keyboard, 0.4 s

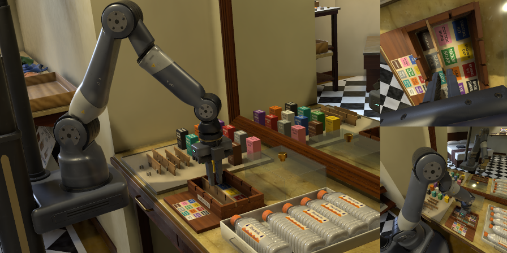R 10 624 1394, 0 100 0, 91 0 42, 15. Base. Camera 700, -3 31 95, 99 10 0

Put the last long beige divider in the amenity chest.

> a46 r8 w81 z8
